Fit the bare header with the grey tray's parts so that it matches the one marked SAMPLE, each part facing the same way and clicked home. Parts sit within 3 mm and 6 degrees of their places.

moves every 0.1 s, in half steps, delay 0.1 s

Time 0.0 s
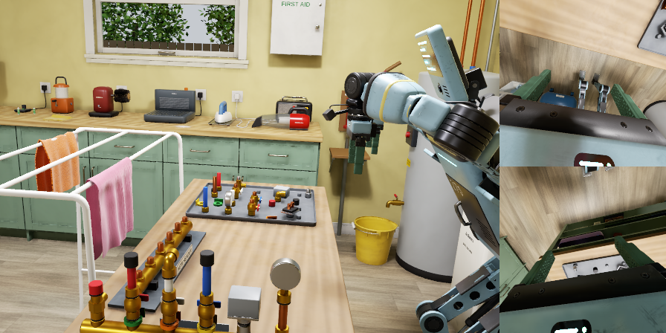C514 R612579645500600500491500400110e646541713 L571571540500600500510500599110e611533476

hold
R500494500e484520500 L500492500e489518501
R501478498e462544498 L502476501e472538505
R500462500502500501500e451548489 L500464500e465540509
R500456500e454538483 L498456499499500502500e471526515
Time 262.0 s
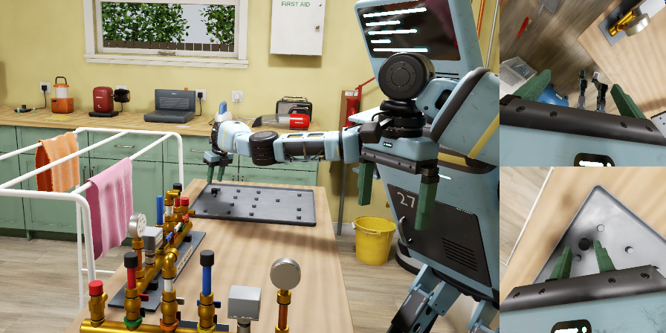C514 R466621673483597518575501566040e512569596 L556559417500600500451500587110e618538386

R502478501
hold
hold
hold
R500520500
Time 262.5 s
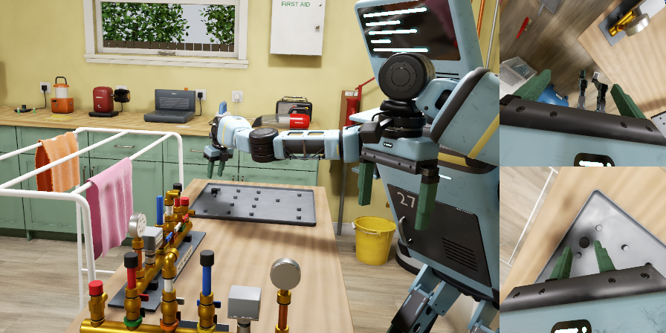C514 R466618673483597518575501566040e512568596 L556559417500600500451500587110e618538386

R500540500502502501500
R497554500
R497558500500500500500
R500548500
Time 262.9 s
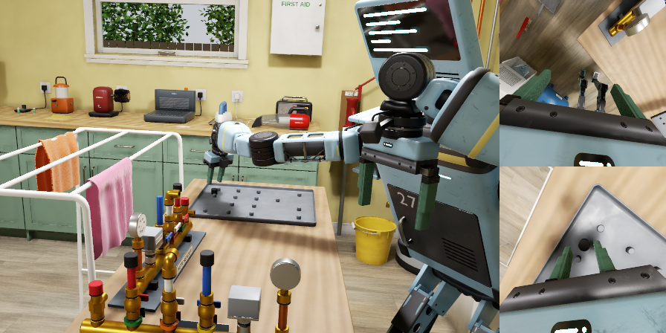C514 R466628673483597518575501566040e513573596 L556559417500600500451500587110e618538386

R502536501
R500520500
R500508500
hold
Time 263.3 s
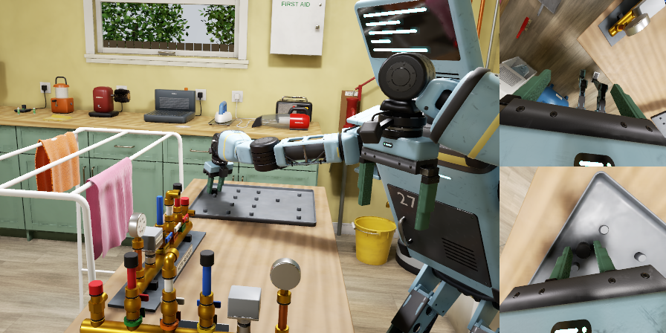C514 R466634673483597518575501566040e514576597 L556559418500600500451500587110e618538386

hold
R500500500500500500473
hold
hold
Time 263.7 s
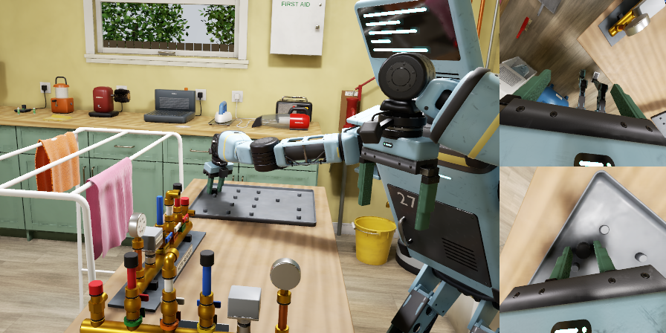C514 R466634673483597518575501566027e514576597 L556559417500600500451500587110e618538386

hold
R500498500
R500490500
R501478498
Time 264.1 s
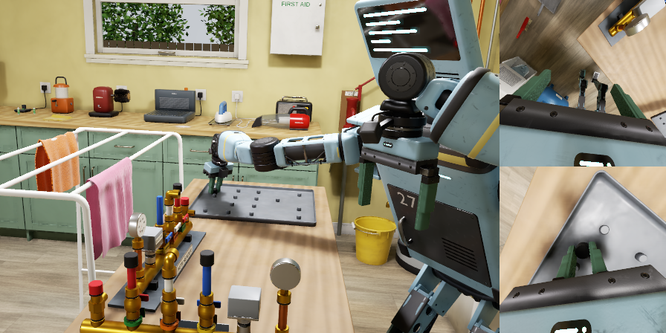C514 R466634673483597518575501566024e514575597 L556559417500600500451500587110e618538386

R501464498
R500456500
R500460500
R500472500
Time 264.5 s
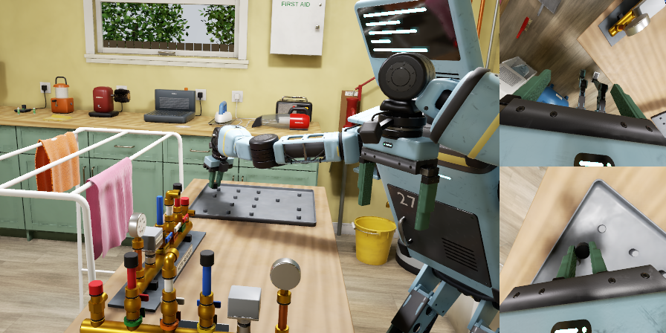C514 R466626673483597518575501566024e513571596 L556559417500600500451500587110e618538386

R500486500
hold
hold
hold
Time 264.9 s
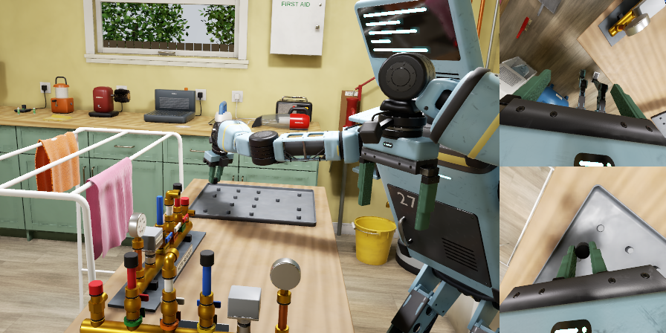C514 R466623673483597518575501566024e513570596 L556559417500600500451500587110e618538386

R499482492
R497464479500498500500
R493452454500494500500
R490448433500492500500
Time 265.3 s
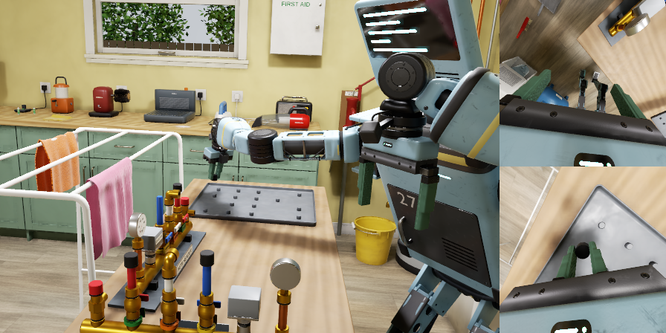C514 R465617668482597518574501568024e510567590 L556559418500600500451500587110e618538386

R488450417500490500500
R487454412498488499500
R489456410498488499500
R488460407498490499500
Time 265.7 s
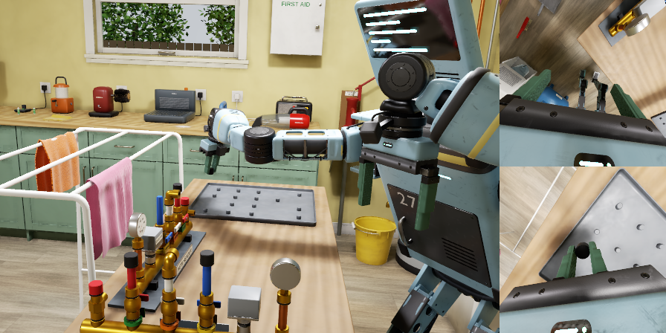C514 R463606649480597516568501574024e507563572 L556559417500600500451500587110e618538386

R487464406501490498500
R487466406501488498500
R488466404498488499500
R487468403498488499500
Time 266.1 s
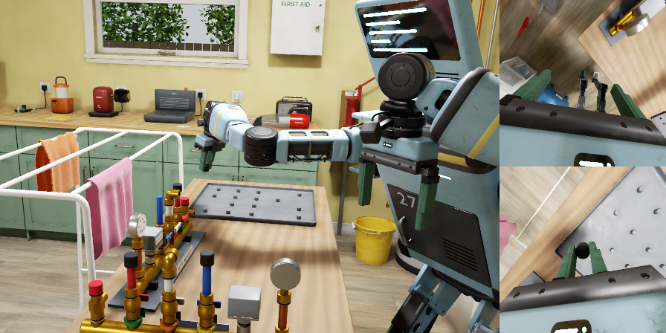C514 R460598628480597515561501579024e509560554 L556559417500600500451500587110e618538386

R487470403500488500500
R487470403500488500500e517498438
R487472403498488499500e520496441
R487474403498488499500
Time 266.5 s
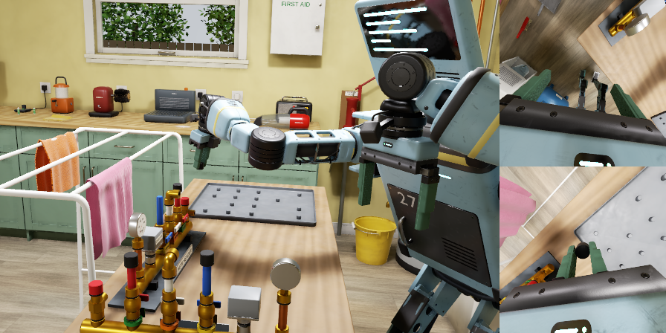C514 R457591606478597513553501585024e513559539 L556559417500600500451500587110e618538386

R487472403500488500500
R487474403500488500500
R487476403500488500500
R487476403500488500500
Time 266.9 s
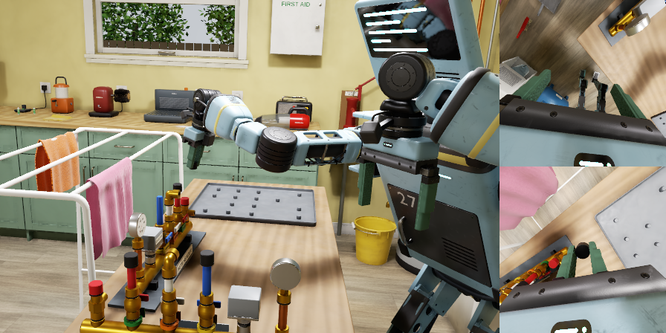C514 R454585585477597511545500589024e519557527 L556559417500600500451500587110e618538386

R488478402500488500500
R487478400500488500500
R487480400497488500500
R487482400497486500500
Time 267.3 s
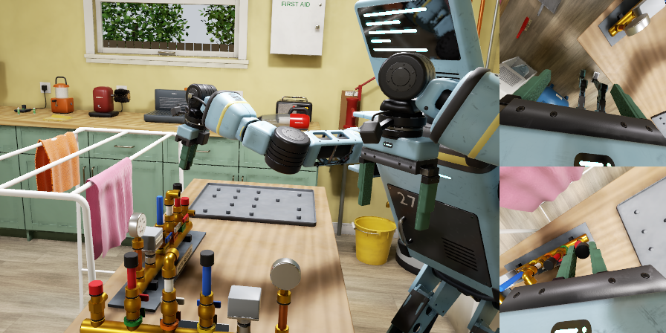C514 R452581563476597509537501593024e525554518 L556559417500600500451500587110e618538386

R487484400500486500500
R487484400500488500500
R487486400500488500500
R487488400500488500500e511504488
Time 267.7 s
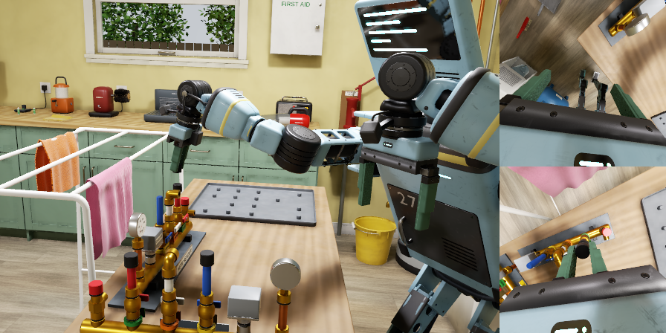C514 R449577540476597507528500596024e529552513 L556559417500600500451500587110e618538386

R487492400499488502500e501518496
R487500400499488502500e500514497
R487506409500488500500e501502498
R488514420500488500500e497508503
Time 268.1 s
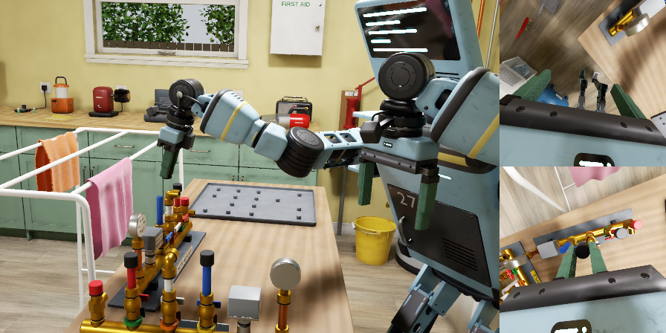C514 R446577519476597505519500598024e530555512 L556559417500600500451500587110e618538386

R491522444e499514502
R495528469497496500500
R498518487
hold
